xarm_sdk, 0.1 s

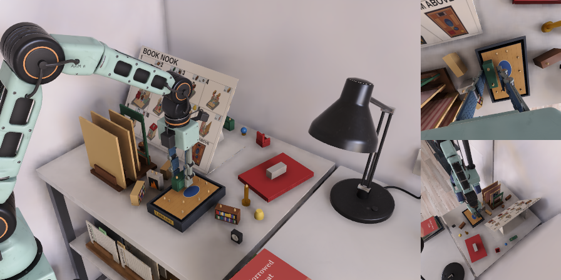R 502 -12 61, 0 0 -100, 25 -97 0, 34. Base. Camera 25 -810 817, 48 67 -57, 80 -60 -3
arm.set_servo_cartesian([501.7, -12.5, 61.4, -179.8, 0.0, 14.7])
arm.set_gripper_position(209)
base.move(0.0, 0.0, 0.0)

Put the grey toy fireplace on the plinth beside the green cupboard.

arm.set_servo_cartesian([501.7, -12.5, 76.7, -179.8, 0.0, 14.4])
